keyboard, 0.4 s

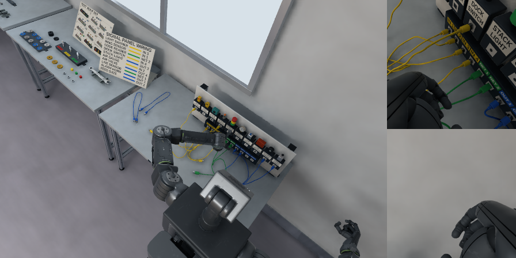R 760 999 329, -22 26 94, 97 -1 23, 14, tips 14 21 91, 14 59 92, 5 36 63, -8 34 55, -18 32 50. L 347 1218 798, 72 69 -3, 51 -56 -65, 13, tips 14 -21 90, 14 -58 92, 5 -37 63, -8 -34 55, -18 -33 50. Base. Camera 1390, 10 79 60, 99 -13 0

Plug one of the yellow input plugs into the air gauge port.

L> a76 f36 w4 i11 e11 j5
